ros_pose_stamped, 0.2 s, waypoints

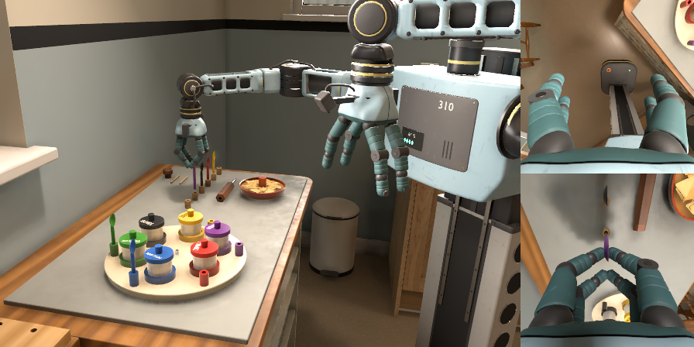R 432 -580 142, 0 0 -100, -77 64 0, 0, tips 19 -9 131, 19 7 131, -19 5 130, -19 -6 130. L 411 139 335, 0 0 -100, 0 -100 0, 112, tips 19 66 131, 19 -66 131, -19 -66 131, -19 66 131. Base. Camera 864 659 561, -44 -83 -33, -89 46 2
right_pose: {position: {x: 0.4321, y: -0.5798, z: 0.1419}, orientation: {x: 0.424, y: -0.905, z: 0.001, w: 0.002}}
right_gripper: {position: 0.0000}
right_thumb: {thumb_x: 0.0186, thumb_y: -0.0085, thumb_z: 0.1307}
right_index: {index_x: 0.0186, index_y: 0.0070, index_z: 0.1310}
right_middle: {middle_x: -0.0186, middle_y: 0.0047, middle_z: 0.1303}
right_ring: {ring_x: -0.0186, ring_y: -0.0058, ring_z: 0.1302}
left_pose: {position: {x: 0.4111, y: 0.1390, z: 0.3348}, orientation: {x: -1.000, y: 0.000, z: 0.001, w: 0.001}}
left_gripper: {position: 0.1117}
left_thumb: {thumb_x: 0.0186, thumb_y: 0.0661, thumb_z: 0.1310}
left_index: {index_x: 0.0186, index_y: -0.0661, index_z: 0.1310}
left_middle: {middle_x: -0.0186, middle_y: -0.0661, middle_z: 0.1310}
left_ring: {ring_x: -0.0186, ring_y: 0.0661, ring_z: 0.1310}
base: {forward: 0.0000, left: 0.0000, turn_left: 0.000}

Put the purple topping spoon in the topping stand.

right_pose: {position: {x: 0.4364, y: -0.5357, z: 0.1740}, orientation: {x: 0.425, y: -0.905, z: 0.000, w: 0.003}}
right_thumb: {thumb_x: 0.0186, thumb_y: 0.0041, thumb_z: 0.1249}
right_index: {index_x: 0.0186, index_y: -0.0123, index_z: 0.1211}
right_middle: {middle_x: -0.0186, middle_y: -0.0124, middle_z: 0.1205}
right_ring: {ring_x: -0.0186, ring_y: 0.0106, ring_z: 0.1212}
left_pose: {position: {x: 0.4112, y: 0.1391, z: 0.3347}, orientation: {x: -1.000, y: 0.000, z: 0.001, w: 0.001}}
base: {forward: 0.0002, left: -0.0001, turn_left: 0.000}
